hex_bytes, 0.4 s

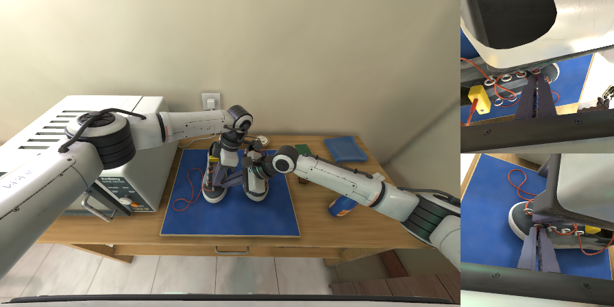R -18 529 314, -64 75 16, 1 -20 98, 5. L -50 514 315, -29 94 -19, 11 -16 -98, 4. Base. Head 0 49. Camera 608, 0 75 66, 100 0 0

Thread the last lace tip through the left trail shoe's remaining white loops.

800800800800800800FFF7FE7FE7C8800800800D95800800800800800
